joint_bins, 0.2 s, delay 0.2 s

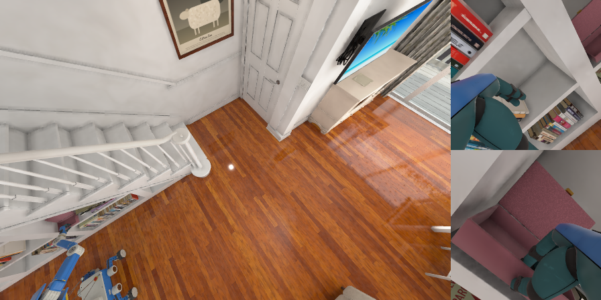R joints 53 30 -66 71 0 -52 84, 747 -106 56, 39 -4 -92, 92 -8 39, 0, tips 15 33 124, 21 47 125, 3 49 124. L joints 41 70 -8 128 68 -100 49, 498 267 367, 0 0 -100, -100 0 0, 96, tips 15 12 123, 21 -106 124, 4 -106 125. Torso joints 395. Base. Camera -285 -1734 1930, 38 -20 -90, -56 -83 -5

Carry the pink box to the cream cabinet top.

116 150 128 174 121 114 131 0 128 128 128 128 128 128 128 128 128 128 128 128 128 128 128 128 255 128 128 128 128 128 128 128 128 128 128 128 128 128
